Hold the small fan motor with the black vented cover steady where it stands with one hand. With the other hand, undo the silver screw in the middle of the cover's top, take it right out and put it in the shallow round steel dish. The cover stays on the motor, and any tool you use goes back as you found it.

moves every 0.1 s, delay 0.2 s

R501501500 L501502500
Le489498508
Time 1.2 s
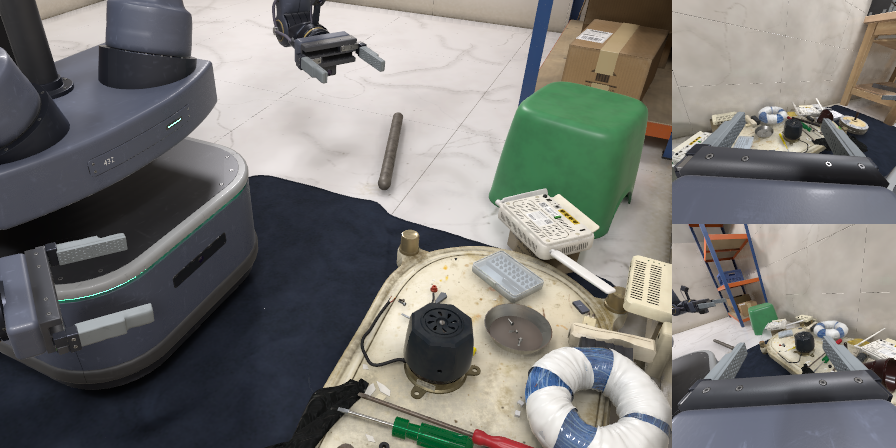C535 R445605375587507548547512413110e371529334 L508594501550507414414499450110e477515563

Le478501518
Le470503524
Le467505525
Le465507524
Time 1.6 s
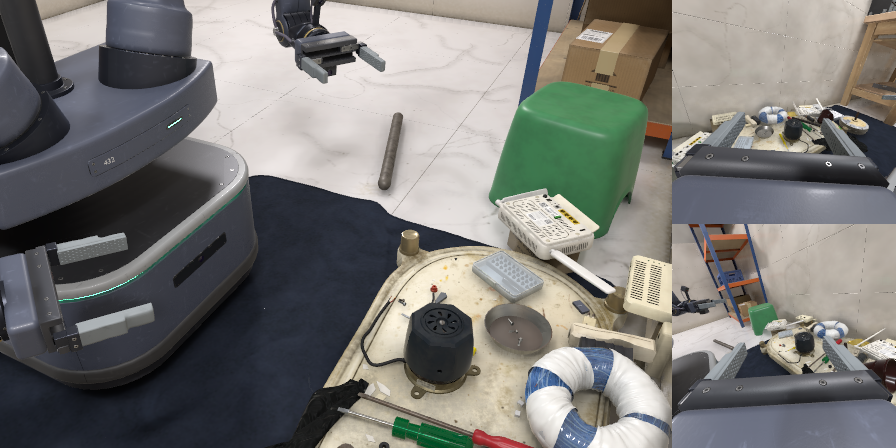C535 R445605375587507548547511413110e371529334 L508595501550507414413499450110e474516567

Le465509522
Le464511521
Le464513520
Le464515518
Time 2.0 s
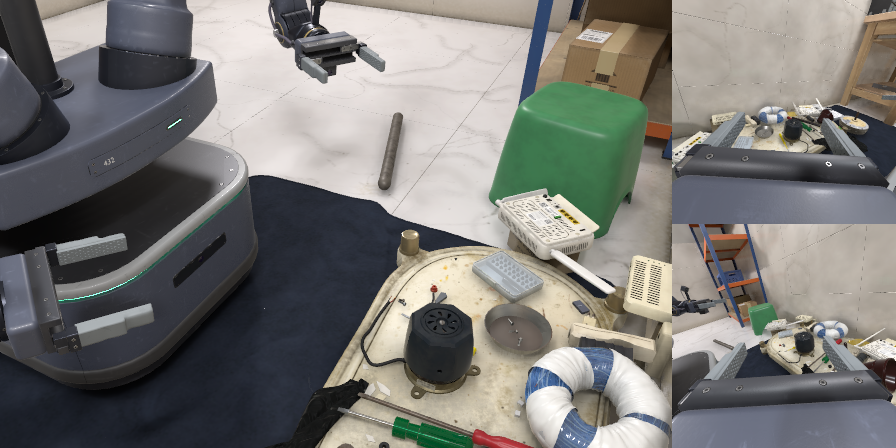C535 R445605375587507548547512413110e371529334 L508595501550507414413499450110e461521577

Le464517516
Le463520514
Le464520512
Le466522509
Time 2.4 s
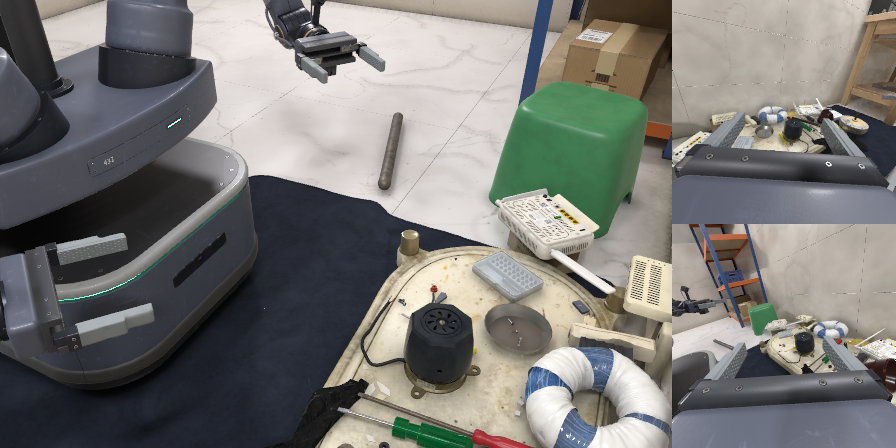C535 R445605375587507548547512413110e371529334 L508595501550507414413499450110e448529584

Le465523508
Le466523506
Le470523503
Le471522502
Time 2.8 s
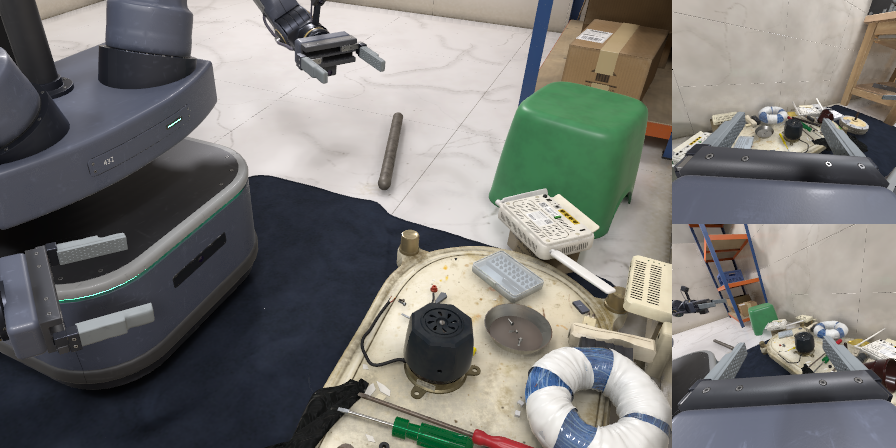C535 R445605375587507548547512413110e371529334 L508595501550507414413499450110e435541589

Le472522500
Le473522499
Le474524497
Le477522496
